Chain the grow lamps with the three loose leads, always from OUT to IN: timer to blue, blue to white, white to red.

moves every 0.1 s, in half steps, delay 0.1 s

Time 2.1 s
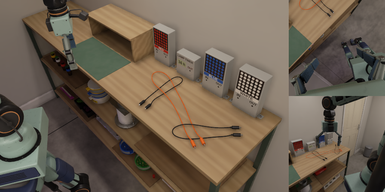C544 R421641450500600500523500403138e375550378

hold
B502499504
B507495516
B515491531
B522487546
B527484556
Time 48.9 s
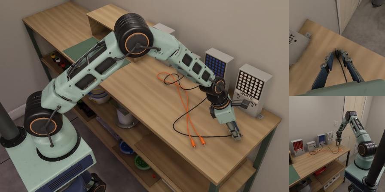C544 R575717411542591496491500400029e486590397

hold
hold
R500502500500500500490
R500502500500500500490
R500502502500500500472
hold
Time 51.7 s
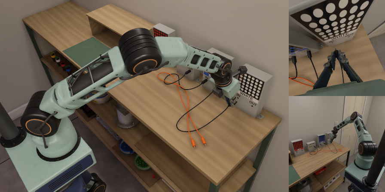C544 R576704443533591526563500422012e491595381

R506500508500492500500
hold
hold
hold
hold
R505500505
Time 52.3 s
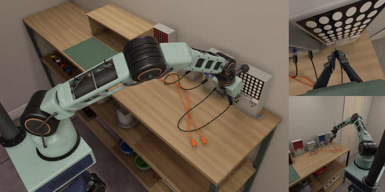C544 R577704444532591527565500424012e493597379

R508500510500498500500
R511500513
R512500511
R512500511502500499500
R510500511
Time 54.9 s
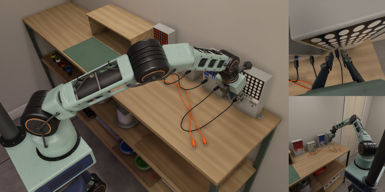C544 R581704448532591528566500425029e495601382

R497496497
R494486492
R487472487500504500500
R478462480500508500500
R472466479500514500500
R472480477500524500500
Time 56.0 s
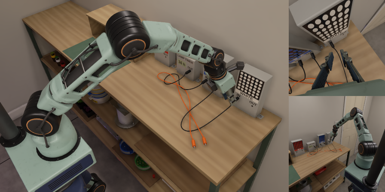C544 R570696438540590516536500407029e481581389

R474504478498536501500
R474504478500536500500
R474504478500536500500
R474502478500536500500
R474504478498536501500e478492534
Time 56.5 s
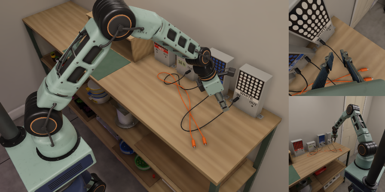C544 R563697431543590502503501400029e473576401

R475504476498536501500e481496530
R475502476500536500500
R472502477500536500500
R472504479500536500500
R472506477498536501500
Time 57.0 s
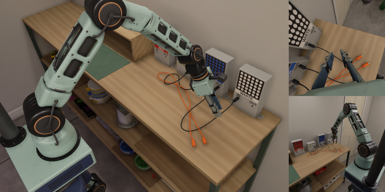C544 R556698425540591487469501405029e467575409

R473504475498538501500
R475504476500538500500
R474504478500536500500
R472504477500536500500
R472504477500536500500
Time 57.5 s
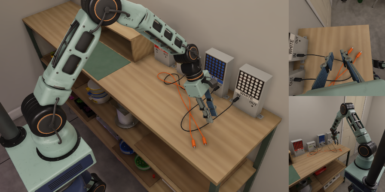C544 R549699418533591474438500422029e464576415

R472504477500536502500
R474504478500536502500
R474504478498536500500
R472504477498536500500
R472504477500534500500
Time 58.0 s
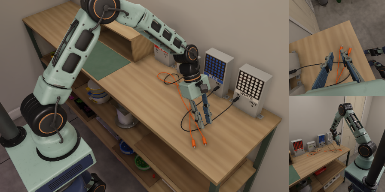C544 R541700412523590464415500447029e463577419

R472504477500536500500e507504497
R474504478500536502500e509506498
R474504478500536502500e508506502
R478510480500534500500
R483520484500534500500
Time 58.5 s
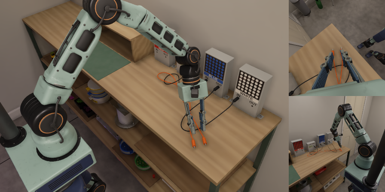C544 R534701406509591459402500478029e465578419

R488526491500528500500
R495526497500518500500
R498516500500510500500
R500508500
hold
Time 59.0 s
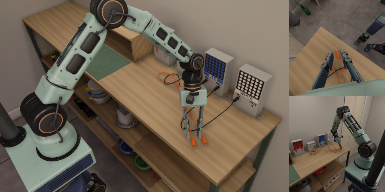C544 R532706404501591458400500498029e469583421

hold
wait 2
R500506500
R500516500
R500528500500502500500
R502536500
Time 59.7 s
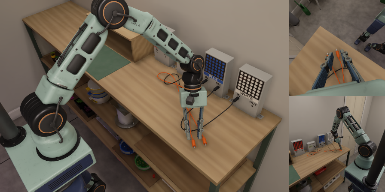C544 R532709404501591458400500497029e470585422

R502536500
R500530500
R498518500
R500510500
R500504500
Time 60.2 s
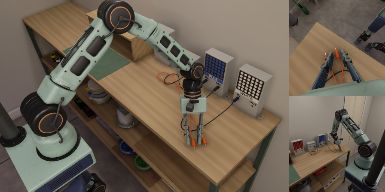C544 R532716404501590457400500498029e472589423

hold
R500502500500500500470
hold
hold
hold
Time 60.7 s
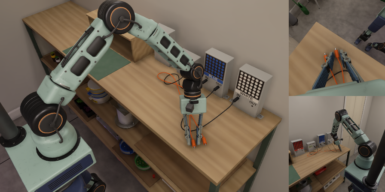C544 R532716404501591457400500498013e472589424

hold
hold
hold
hold
R500490500
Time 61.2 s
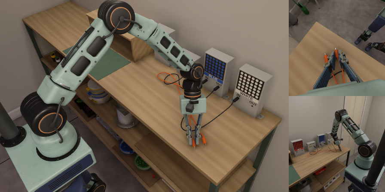C544 R532716404501591457400500498012e472589424

R500478500500498500500
R506464501500492500500
R511458505500486500500
R519460508500476500500
R522466509500466502500
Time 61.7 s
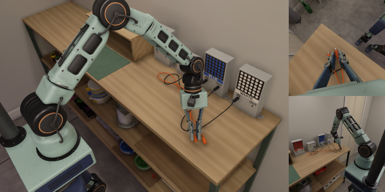C544 R534708405506591458401500487012e469583421

R526470510500464500500
R526470510500464500500
R526470510500462500500
R526470510500462500500
R526472510500462500500e489478475
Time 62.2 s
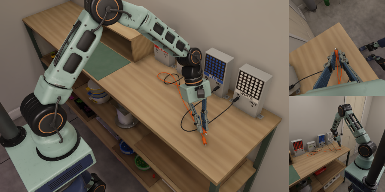C544 R541699408520591463412500453012e465577417

R526474510500462500500e494480474
R530482513500462498500e497486477
R533490516500464498500
R538494515500462500500
R538496515500462500500
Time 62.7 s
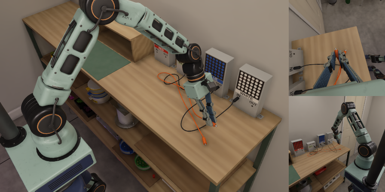C544 R550695412532591472434500425012e465574411

R538500515500462500500
R537500517500462498500
R537500517500462498500
R538498515500462500500
R540500515502462500500
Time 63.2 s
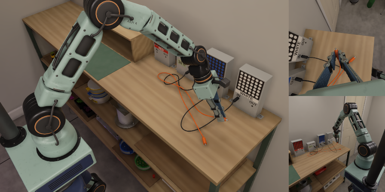C544 R560695416540590485465499406012e469575405

R537500517502462500500
R535500516500462500500
R537500517500462500500
R538504515500462498500
R536508514502462499500
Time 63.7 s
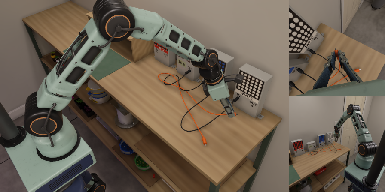C544 R571695421542591500500499400012e477578394

R534512514502462500500
R532516514500462500500
R532520514500462498500
R532520514500462498500
R532520512500462500500
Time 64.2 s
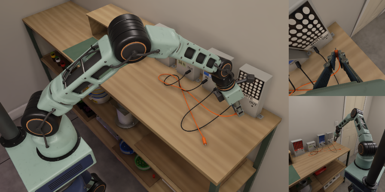C544 R579700425540590515536500407012e486587381

R532520514502462500500
R532514520502462500500
R530508521500466498500e530558468
R525504518500474498500
R516502512500484498500
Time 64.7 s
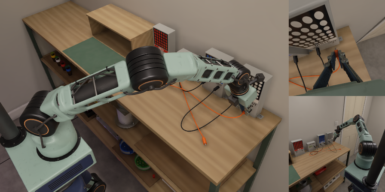C544 R588703430533591527563500423012e495603372

R507500506
R501500504500498500500
R500500502
hold
hold
R501502504
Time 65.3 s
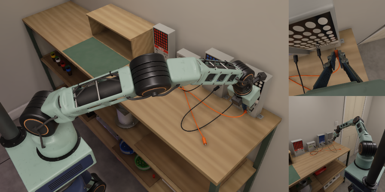C544 R588703431532590528566500425012e496604372

R504502507
R506502508
R506500508
R508500508500498500500
R510500509
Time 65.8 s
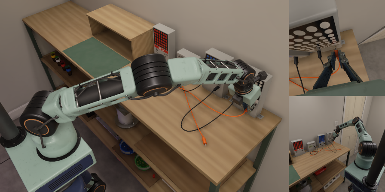C544 R590704433532591528566500425012e497606374

R510500509500500500500
R510500509
R512498511503500497500
R515496514
R517496516503500495500
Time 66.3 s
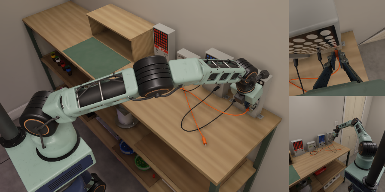C544 R592704434531591528566500425012e498609375

R520496519
R518496519
hold
R513496513505500495500
hold
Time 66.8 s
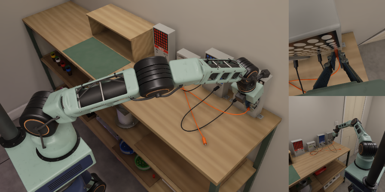C544 R593704435532591528566500425012e498610376

hold
R515496516
R516496518
R513496513
R508498510503500497500
R501498504500500498500
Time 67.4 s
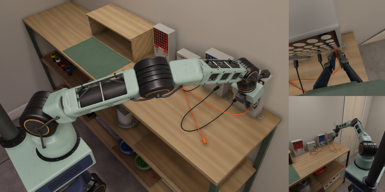C544 R593704435531591528566500425012e498610376

R498500501500500500500
R496500501
R496500501500500500500
hold
hold
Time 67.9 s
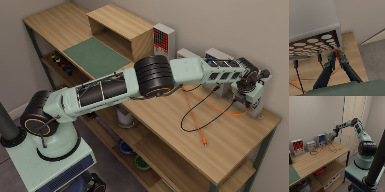C544 R593704435532591528566500425012e498609376

R496500501500500502517
hold
hold
R500500498
hold
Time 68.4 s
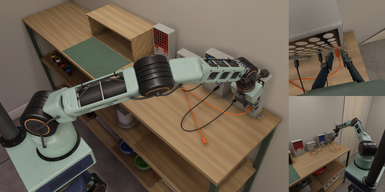C544 R592704435531591528566500425029e498609376

hold
R499492498
R493482494
R484470488500502500500
R475462482500508500500
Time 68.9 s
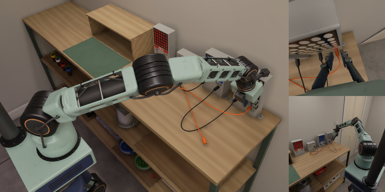C544 R590700433531591528566500425029e496605375

R472466479500516500500
R471482483500526500500
R473498485500534500500
R475502486500536500500
R473502483500538500500
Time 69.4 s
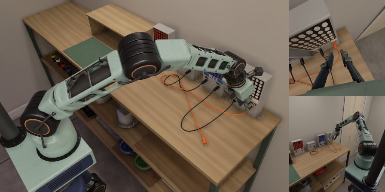C544 R583696428538590519544500410029e488590378

R473504485500538502500
R472504487500538502500
R473504485498536500500
R473504485498538500500
R473502485500538502500e478484542
